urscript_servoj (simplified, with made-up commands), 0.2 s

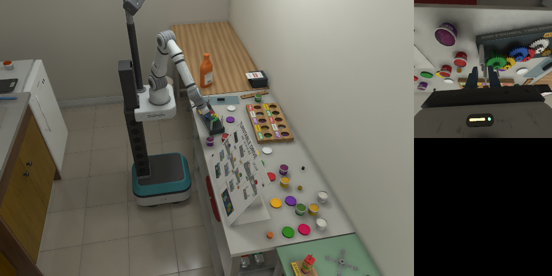R joints 62 18 119 41 40 -100, 365 -381 147, 46 5 -89, -11 99 0, 23. Torso joints 606. Base. Camera 24 -1991 1462, 14 73 -67, 98 -18 1
servoj([1.0907, 0.3140, 2.0708, 0.7178, 0.7060, -1.7516])
rq_move(202)
set_torso([0.606])
set_base([0.000, 0.000, 0.0000])

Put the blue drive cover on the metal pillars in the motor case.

servoj([1.0071, 0.2104, 2.0963, 0.6020, 0.6743, -1.4455])
rq_move(109)
